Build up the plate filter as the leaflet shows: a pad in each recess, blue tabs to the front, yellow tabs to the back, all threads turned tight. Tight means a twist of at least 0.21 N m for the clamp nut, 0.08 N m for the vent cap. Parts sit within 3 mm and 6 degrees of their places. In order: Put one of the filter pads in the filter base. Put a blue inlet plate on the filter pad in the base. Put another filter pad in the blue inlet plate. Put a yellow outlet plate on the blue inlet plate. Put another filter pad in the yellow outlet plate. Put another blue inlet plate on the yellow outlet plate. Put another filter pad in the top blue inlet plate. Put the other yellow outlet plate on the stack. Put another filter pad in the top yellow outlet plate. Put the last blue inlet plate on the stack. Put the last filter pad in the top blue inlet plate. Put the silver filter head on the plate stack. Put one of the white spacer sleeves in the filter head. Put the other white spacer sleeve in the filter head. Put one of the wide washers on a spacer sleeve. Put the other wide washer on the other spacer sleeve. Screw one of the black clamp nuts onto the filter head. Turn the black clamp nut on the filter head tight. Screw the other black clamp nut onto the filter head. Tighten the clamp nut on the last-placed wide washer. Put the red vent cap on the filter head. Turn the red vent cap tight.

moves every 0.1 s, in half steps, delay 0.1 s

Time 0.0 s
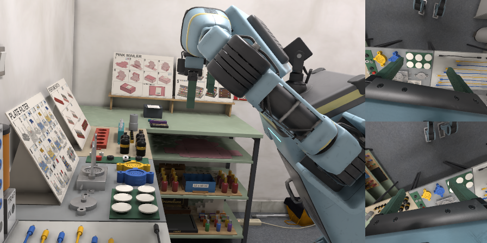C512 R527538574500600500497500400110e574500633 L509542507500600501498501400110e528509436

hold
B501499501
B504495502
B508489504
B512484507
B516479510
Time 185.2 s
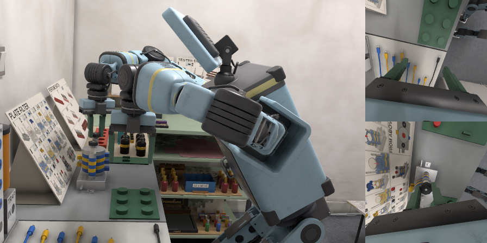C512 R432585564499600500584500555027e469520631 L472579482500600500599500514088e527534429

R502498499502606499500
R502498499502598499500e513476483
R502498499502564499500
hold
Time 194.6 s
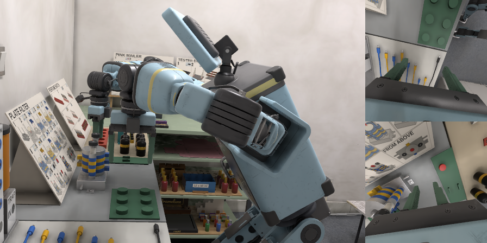C512 R428596592500600500506500600033e470531656 L472579482500600500599500514088e527534429

R492554560500460500500
R492546550500460500500e512520533
R494540536500460500500
R497526520500470500500
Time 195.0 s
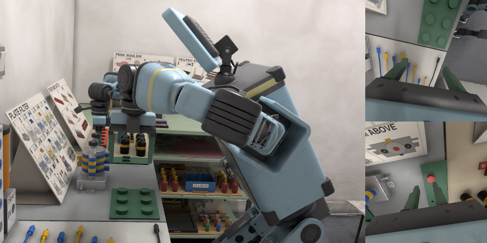C512 R426606604500600500480500598033e472538664 L472579483500600500599500514088e527534429

R500514510500486500500
hold
hold
hold
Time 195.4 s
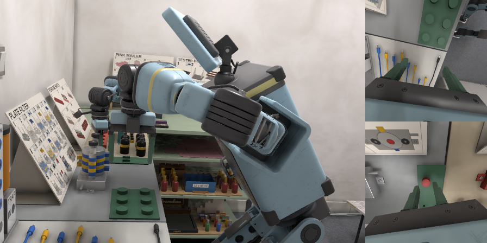C512 R425611608500600500463500593033e473540666 L472579483500600500599500514088e527534429

R499530498
R499556498
R500550500
R500524500
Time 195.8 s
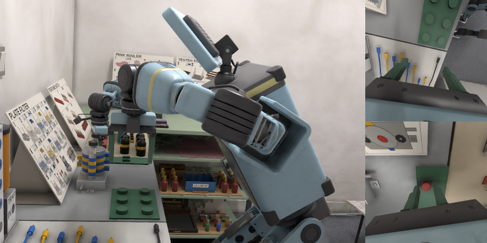C512 R425618607500600500463500593033e472543666 L472579482500600500599500514088e527534429

hold
hold
R500500500501500502483
hold
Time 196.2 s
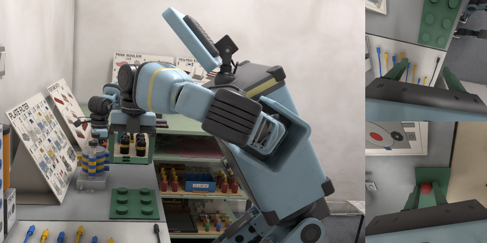C512 R425620607500600500463500593033e472544665 L472579482500600500599500514088e527534429

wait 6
R498502501
hold
hold
R500480497
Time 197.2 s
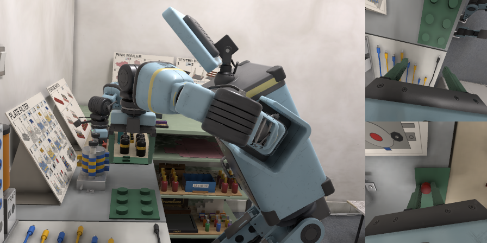C512 R425620607499600501463499593024e472544665 L472579482500600500599500514088e527534429

R501458492500496500500
R505440472500484500500
R508432453500472500500
R507424438502464499500e490460458
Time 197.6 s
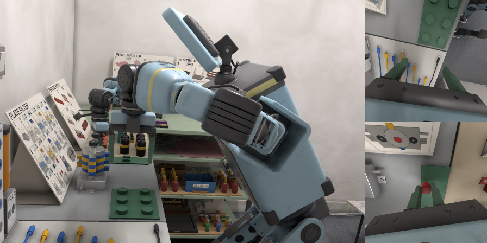C512 R426611603499600501456499590024e472541665 L472579483500600500599500514088e527534429

R509420430502462499500
R509420427500464500500
R509420427500464500500
R510426429500464500500
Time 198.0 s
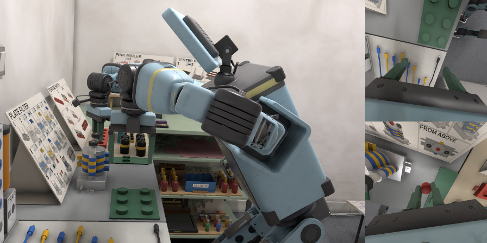C512 R428595590499600501436499577024e469533655 L472579482500600500599500514088e527534429

R512434427500464500500
R511446426500464500500
R511460426500464500500
R509478427500464500500e494490437
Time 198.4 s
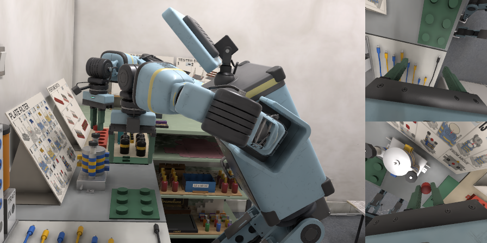C512 R430580573499600501416499554024e467528642 L472579482500600500599500514088e527534429

R509494427499462498500e493498436
R510506429500464500500e493504436
R509512434500464500500
R507514448500464500500
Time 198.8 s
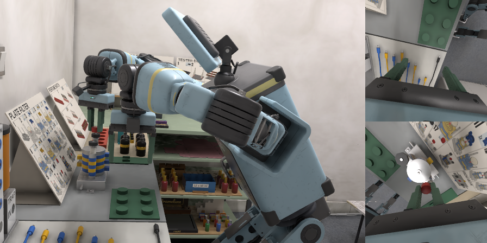C512 R433579557499600502404499529024e466527628 L472579482500600500599500514088e527534429

R504516465500466500500
R503508483498478501500
hold
R500500500
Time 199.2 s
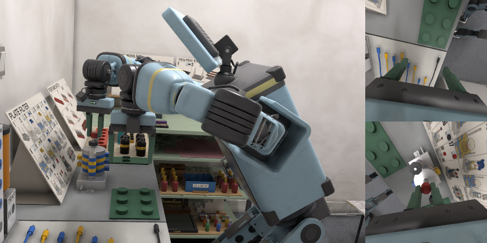C512 R434581551499600502400499509024e465529621 L472579482500600500599500514088e527534429

hold
R500504500
R501518502
R500532503
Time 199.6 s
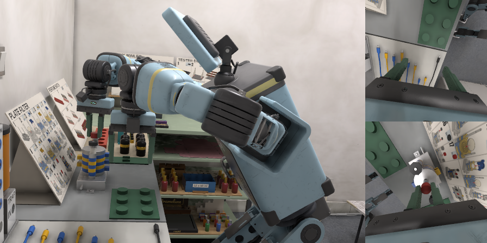C512 R434582551499600501400499509024e465530621 L472579482500600500599500514088e527534429

R500530503
R500522500
R500516500
R500512500
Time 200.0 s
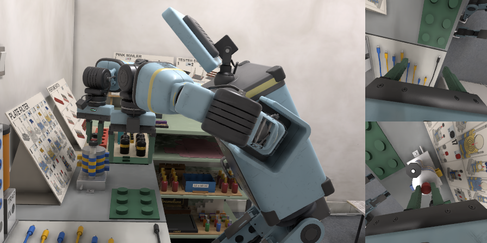C512 R434588551499600501400499509024e464532622 L472579482500600500599500514088e527534429

R500506500
hold
hold
R500504500500544500500
R500504500500588500500
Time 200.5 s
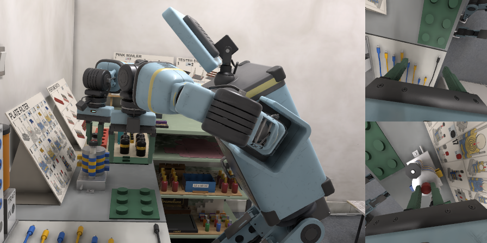C512 R434589551499600501400499509024e464533622 L472579482500600500599500514088e527534429

R500504500500606500500e505482494
R500504500500608500500
R500504500500608500500
R500504500500610500500
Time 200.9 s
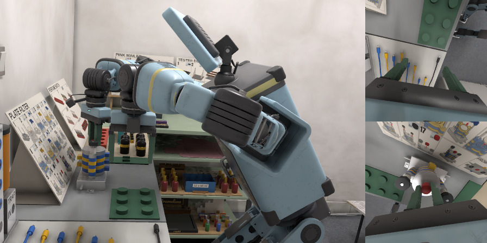C512 R434589551499600501437499578024e465530621 L473579482500600500599500514088e527534429

R500504500500608500500
R500504500500608500500e509478491
R500504500500608500500
R498504501500608500500
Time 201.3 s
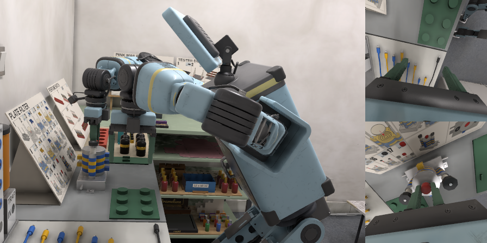C512 R434589551500600501501499600024e467526620 L472579482500600500599500514088e527534429

R498504501500608500500
R498504501501608502500
R498504501501610502500
R500504503500608500500e513474488
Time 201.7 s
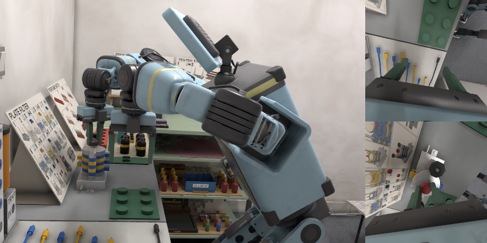C512 R434589551499600501579500562024e468522618 L473579482500600500599500514088e527534429

R500504503500608500500
R500504503501602502500
R501504502501564502500
hold
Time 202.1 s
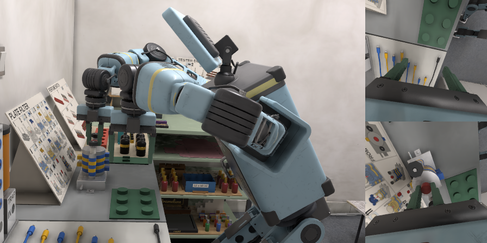C512 R434589551499600501600501499024e471517616 L473579482500600500599500514088e527534429

R501504502502506499500
hold
hold
R501504502500500500510
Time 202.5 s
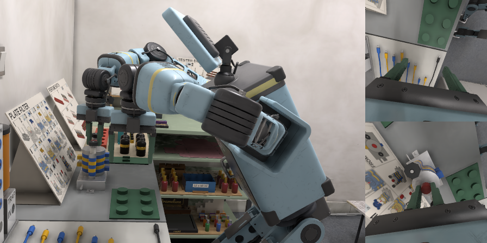C512 R434589551499600501599501488024e472517615 L472579482500600500599500514088e527534429

R501504502500500500507
hold
hold
R500498500500492500500
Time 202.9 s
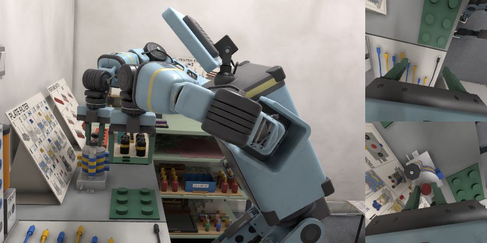C512 R434589551499600501599501488031e471517616 L472579483500600500599500514088e527534429

R500498500500456500500
R500500500502418499500
R498502501502400499500
R500500500500398500500
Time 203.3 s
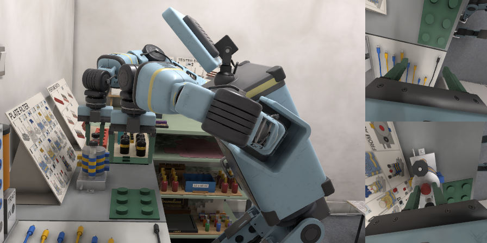C512 R434589551500600501598500519031e470519617 L472579483500600500599500514088e527534429

R500500500500396500500
R500500500500396500500
R500502500500396500500
R500500500500398500500
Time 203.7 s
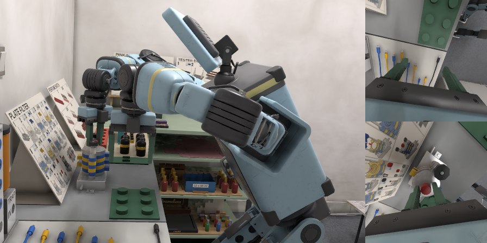C512 R434589551499600501550499587031e468524619 L472579482500600500599500514088e527534429

R500500500500396500500e494514505
R500500500500396500500
R500500500500396500500
R500500500499396498500
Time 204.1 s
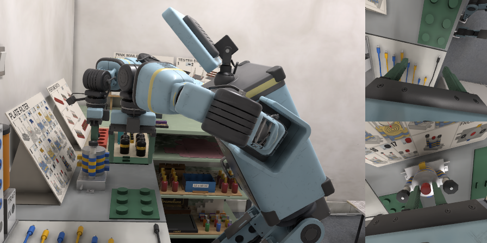C512 R434589551499600501476499597031e466527620 L472579482500600500599500514088e527534429

R500500500502396499500
R500500500500398500500e496510501
R500500500500396500500
R500500500500396500500
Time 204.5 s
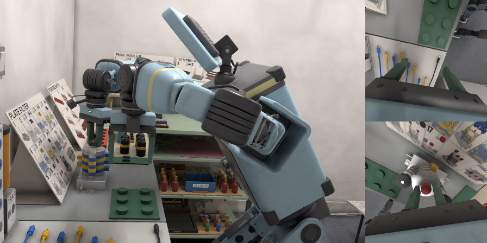C512 R434589551499600501416499553031e465531621 L472579482500600500599500514088e527534429

R500500500500396500500
R500500500502396499500
R500500500502396499500
R500502500500396500500e496510498
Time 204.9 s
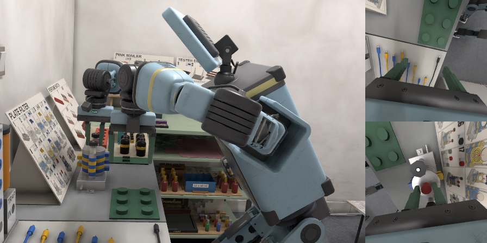C512 R434589551499600501401499489031e464534622 L472579483500600500599500514088e527534429

R500500500499396498500
R500498500499396498500
R500500500500396500500
R500502500500398500500
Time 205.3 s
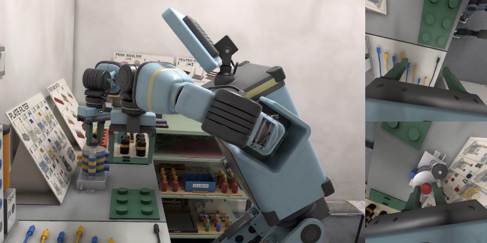C512 R434589551499600501444500417031e463537622 L472579482500600500599500514088e527534429

R500500500502396499500e500504500
R498500501500398500500
R500500500500396500500
R500502500502396499500
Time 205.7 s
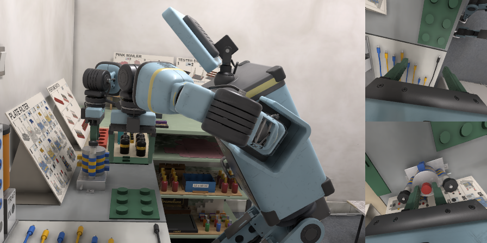C512 R434589551499600501517501401031e463538622 L472579482500600500599500514088e527534429

R499500498500396500500
R499500498500402500500
R501500502500438500500
hold
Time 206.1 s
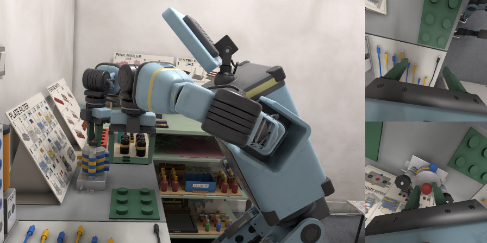C512 R434589551500600501578501437031e462541622 L472579482500600500599500514088e527534429

R500500500
R499500498500500500486
hold
hold
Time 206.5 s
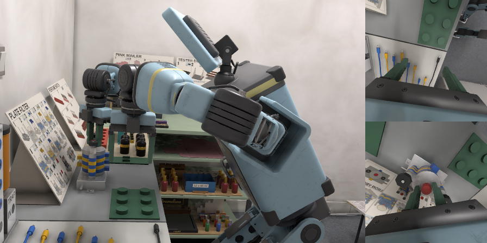C512 R434589551500600501580501440025e462542622 L472579482500600500599500514088e527534429

hold
R500500500500508500500
R500500500500544500493
R500500500501582502500e504486502
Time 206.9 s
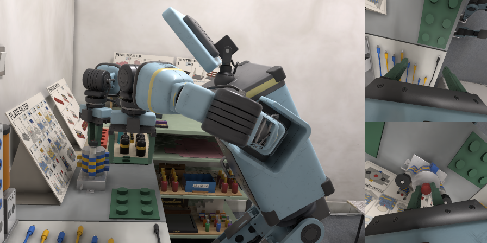C512 R434589551500600501576501435024e462542622 L472579482500600500599500514088e527534429

R500500500500602500500
R500500500500606500500
R500500500500606500500
R500500500500606500500
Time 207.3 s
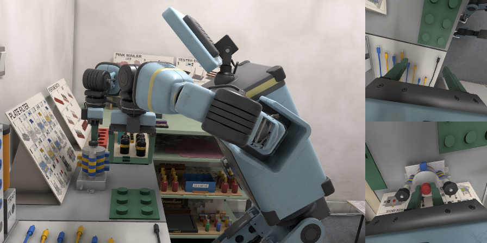C512 R434589551499600501512501401024e462539622 L472579482500600500599500514088e527534429

R500500500500606500500e504482499
R500500500500606500500
R500500500501606502500
R500500500500606500500
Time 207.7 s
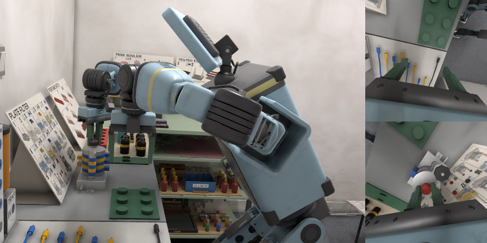C512 R434589551500600501446501416024e463537622 L472579482500600500599500514088e527534429

R500500500500606500500
R500500500500606500500
R500500500500604500500
R500500500501606502500e506482498
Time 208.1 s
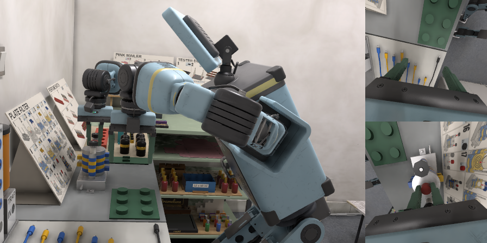C512 R434589551500600501401500488024e464535622 L472579482500600500599500514088e527534429

R501500502500606500500
R500500500500606500500
R500500500501606502500e506482495
R500500500500606500500
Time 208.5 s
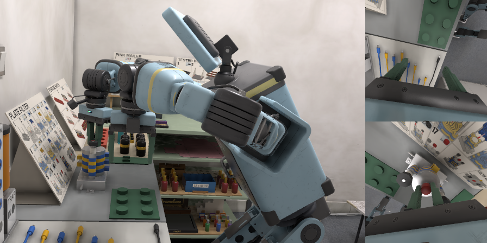C512 R434589551500600501421499561024e464532621 L472579482500600500599500514088e527534429

R501500502500606500500
R501500502501606502500
R501500502500606500500e509476491
R500500500500606500500
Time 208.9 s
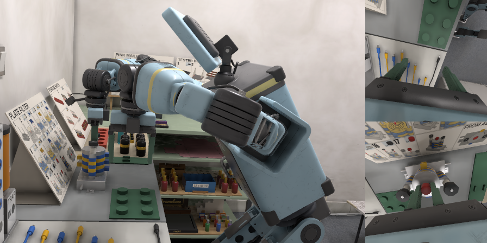C512 R434589551499600501478499598024e466528621 L472579482500600500599500514088e527534429

R500500500501606502500
R500500500500606500500
R501500502500606500500
R501500502500606500500
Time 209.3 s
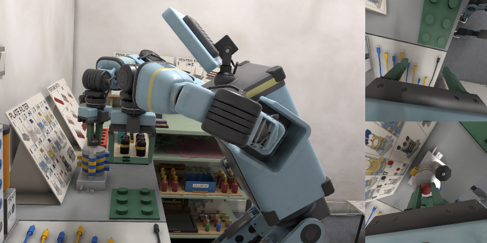C512 R434589551499600501561500579024e468524619 L472579483500600500599500514088e527534429

R501500502500606500500
R500500500500608500500
R500500500500608500500e516474484
R500500500500600500500
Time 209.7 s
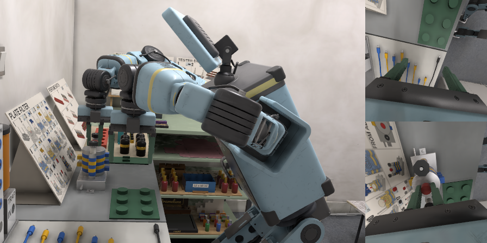C512 R434589551499600501598500522024e470520617 L472579482500600500599500514088e527534429

R501500502500562500500
R501500502500522500500
hold
hold
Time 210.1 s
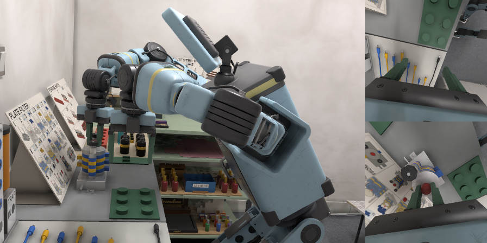C512 R434589551499600501597501474024e472516615 L472579482500600500599500514088e527534429

R500498500502500499510
R500498500502500499507
R500500500
hold
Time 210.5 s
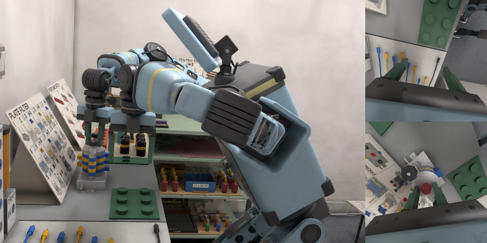C512 R434589551500600501597501474030e472517615 L472579483500600500599500514088e527534429

R500500500500476500500
R500500500500436500500
R500500500500408500500
R500500500500396500500
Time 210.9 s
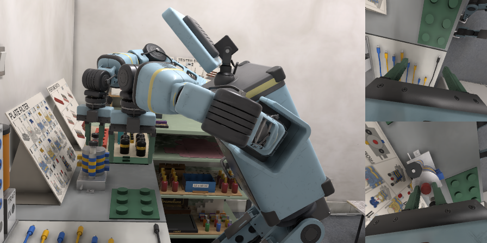C512 R434589551500600501600500504031e471518616 L472579482500600500599500514088e527534429

R500500500500396500500
R500500500500396500500
R498500501500396500500
R500500500500396500500
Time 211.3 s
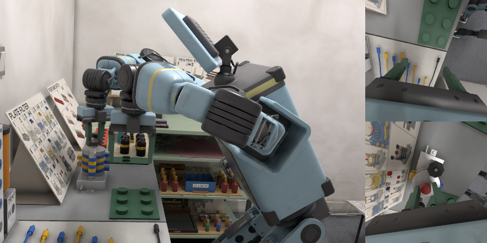C512 R434589551499600501569500573031e468523619 L472579482500600500599500514088e527534429

R500500500500396500500e494512505
R500500500500398500500
R500500500502398499500
R500502500502396499500
